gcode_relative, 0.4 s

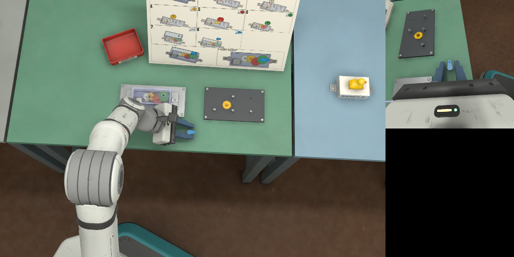R 571 59 18, 31 -64 -71, -90 -43 0, 24. Camera 281 -100 1291, 23 12 -97, 48 -88 1

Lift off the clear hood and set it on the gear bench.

G91 G1 X3.5 Y16.1 Z43.3 A0.0 B0.0 C0.0 S61.9
